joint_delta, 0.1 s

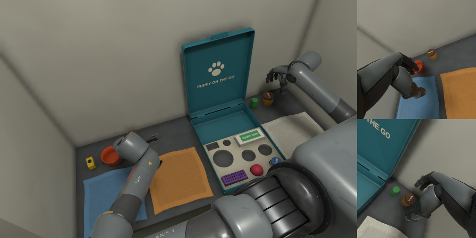R joints 4 26 -5 112 14 -78 23, 556 -324 178, 0 1 -100, 99 -14 0, 80, tips 17 -2 124, 28 94 125, 6 95 125, -17 95 121. L joints 5 90 -34 121 35 -48 74, 518 398 196, 0 1 -100, -96 -27 0, 51, tips 17 -13 123, 27 -81 125, 6 -81 124, -13 -40 66. Torso joints 753. Base. Camera 6 382 930, 61 -23 -76, -44 -89 -9

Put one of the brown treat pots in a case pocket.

R500500500501500500500501t500500500i500500500m500500500r500500500 L509497500482510499490501t500500500i500500500m500500500r500500500
